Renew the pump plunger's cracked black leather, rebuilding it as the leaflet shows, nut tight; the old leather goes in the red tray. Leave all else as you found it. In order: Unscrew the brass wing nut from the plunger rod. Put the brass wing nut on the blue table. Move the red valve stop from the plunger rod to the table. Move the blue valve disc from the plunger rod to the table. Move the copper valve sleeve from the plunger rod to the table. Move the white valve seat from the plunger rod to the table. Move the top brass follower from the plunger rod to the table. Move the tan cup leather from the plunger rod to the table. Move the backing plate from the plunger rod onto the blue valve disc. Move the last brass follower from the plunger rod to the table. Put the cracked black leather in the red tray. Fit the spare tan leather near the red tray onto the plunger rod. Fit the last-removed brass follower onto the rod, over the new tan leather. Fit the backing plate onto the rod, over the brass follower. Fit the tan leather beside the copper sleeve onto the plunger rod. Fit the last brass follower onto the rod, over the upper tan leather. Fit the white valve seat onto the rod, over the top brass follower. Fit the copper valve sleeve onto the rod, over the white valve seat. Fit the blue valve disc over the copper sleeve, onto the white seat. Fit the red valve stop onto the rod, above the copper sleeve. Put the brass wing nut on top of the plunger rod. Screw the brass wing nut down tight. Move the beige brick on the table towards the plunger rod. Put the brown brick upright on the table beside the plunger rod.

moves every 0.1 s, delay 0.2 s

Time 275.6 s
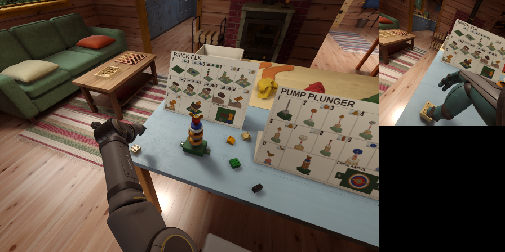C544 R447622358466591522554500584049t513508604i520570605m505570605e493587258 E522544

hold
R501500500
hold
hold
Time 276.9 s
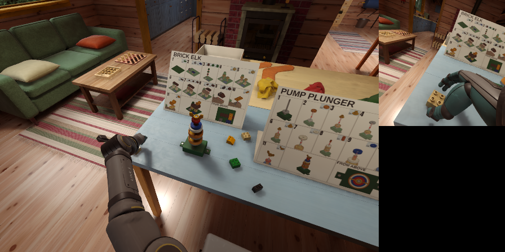C544 R446635357464591523554500584049t513508604i520570605m505570605e491590256 E522544

hold
hold
Rt500505500i500495500m500495500
hold
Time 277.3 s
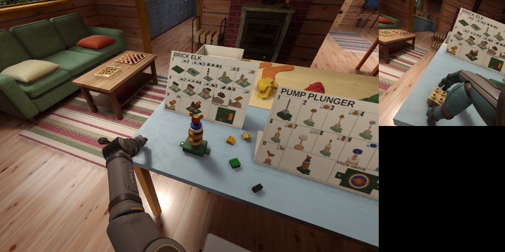C544 R446637357464591523554500584049t513508604i520570605m505570605e491591255 E522544

Rt500505500i500495500m500495500
Rt500504500i500495500m500495500
Rt500504500i500495500m500495500
Rt500504500i500495500m500495500
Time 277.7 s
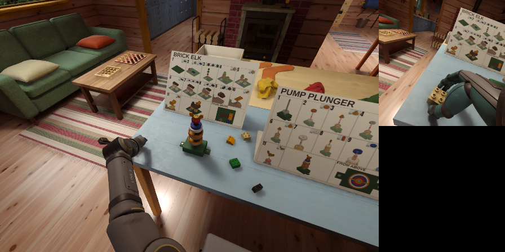C544 R446637357464591523554500584039t513513605i520565605m505565605e491591255 E522544

Rt500504500i500495500m500495500
Rt500504500i500495500m500495500
Rt500504500i500495500m500495500
Rt500502500i500499500m501500500
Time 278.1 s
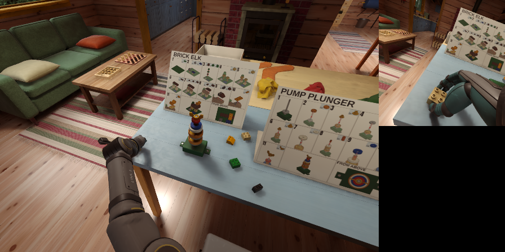C544 R446637357464591523554500584029t513517605i520559605m505559605e491591255 E522544

Rt500507499i499499499m500499499
Rt500511498i499497499m500497499
R502496500500497500500t500512497i499496499m500495498
R504489500500493500500i500493499m500494498
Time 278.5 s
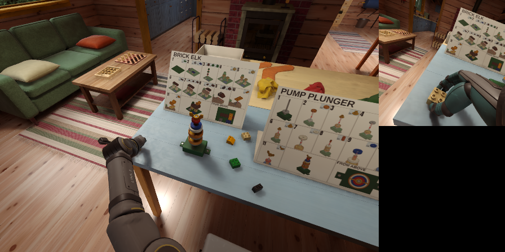C544 R446637357464591523554500584028t513518605i520559605m505559605e491591255 E522544

R511485500500488500500t501511498m500493498
R520487501500482500500
R528493500500478500500
R533497500499476500500
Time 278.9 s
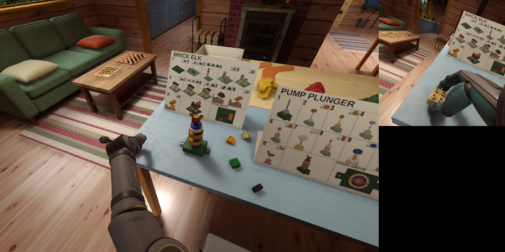C544 R448634357463591520546500589027t513518604i520558605m506558605e492588255 E522544

R533501499500476500500
R532505499500476500500
R525508499500479500500
R516509499500484500500
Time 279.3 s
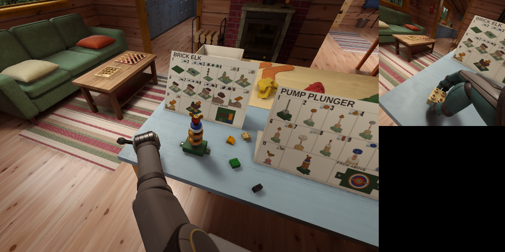C544 R457633357458591509521500598027t513518605i521558605m506558605e502573256 E522544

R507508500
hold
hold
R501501500500499500500
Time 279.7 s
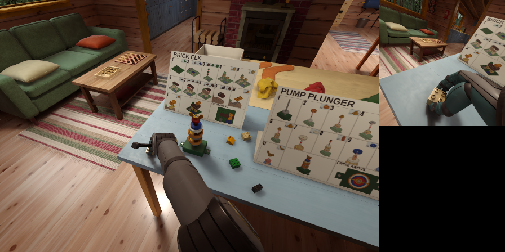C544 R462636356458591502504500600027t513518605i521558605m506558605e512565263 E522544

R501500500
Rt502512498i499495499
hold
Rt502509498i499496499m499496499
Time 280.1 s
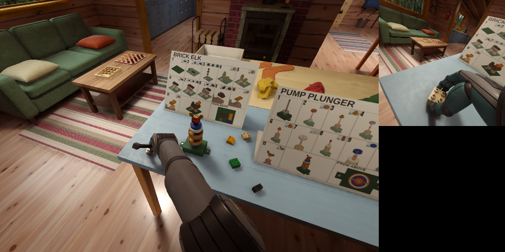C544 R462637356458591501503500600027t513518605i521558605m506558605e513565263 E522544

Rt500503500i500498500m500499500
Rt499499500i501500500m500501500
Rt499499500i500501500m500501500
Rt499498500i500502500m500502500
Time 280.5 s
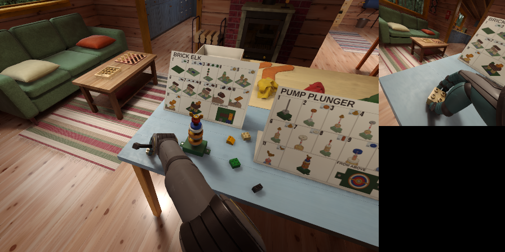C544 R462637356458591501503500600029t514517605i521558606m506558605e513565263 E522544

Rt500498500i500503500m500503500
Rt500495500i500507500m500506500
Rt500490500i500511500m500511500
Rt500492500i499510500
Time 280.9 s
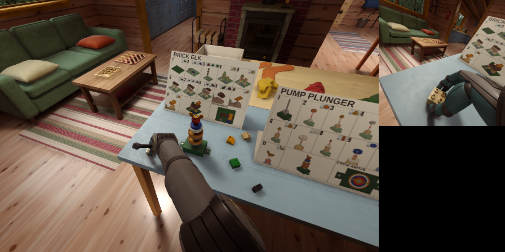C544 R462637356458591501503500600035t513514605i521562606m506562605e513565263 E522544

hold
hold
Rm500501500
R501498500
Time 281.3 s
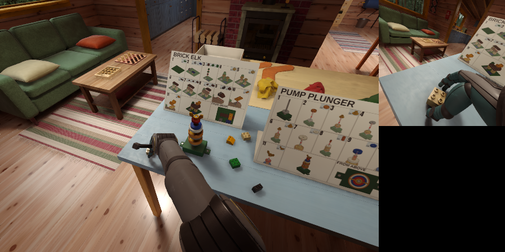C544 R462637356458591501503500600052t513507605i520571606m506571605e513565263 E522544

R501490500
R501480500
R502468499501496497500e502495490
R502459496502491493500
R505457487503487489500
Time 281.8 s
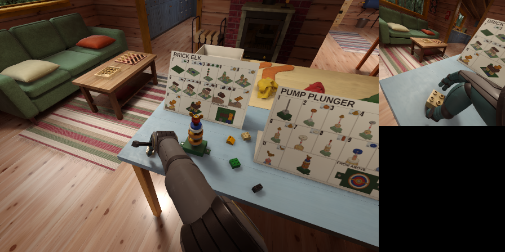C544 R462632356458591501502500600052t513506605i520572606m506571605e514564262 E522544

R509460477503484487500
R514469466503483486500
R517478460503482485500
R518486456503482485500
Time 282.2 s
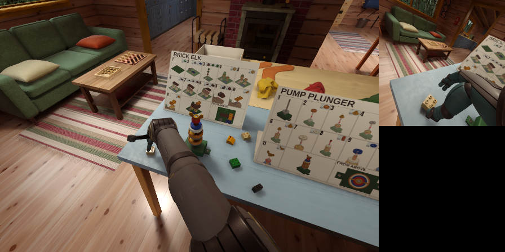C544 R464620351469595499488497599052t513506605i520572606m506571605e516561258 E522544

R519489454503482485500
R519490454503483485500
R518491456502484486500
R515493464501486488500
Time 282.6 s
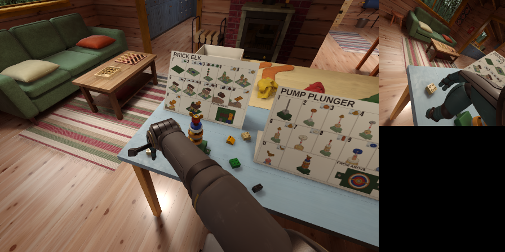C544 R471615337486599499468497595052t513506605i520572606m506571605e527553250 E522544

R512496474501490491500
R508498486
hold
R502499498500499499500
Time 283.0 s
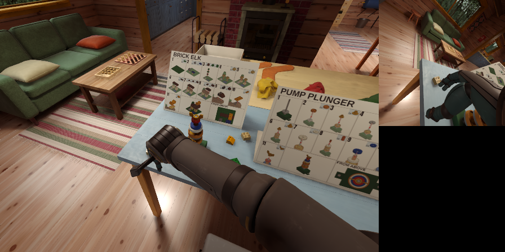C544 R475613326499600500454500589052t513506605i520572606m506571605e543549249 E522544

hold
hold
hold
E505501
E521502
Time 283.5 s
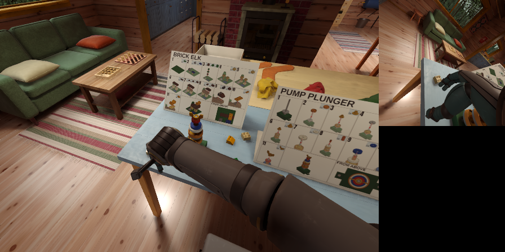C544 R476613325500600500453500588052t513506605i520572606m506571605e546549250 E522544

E546505
E575508
E604510
E629512
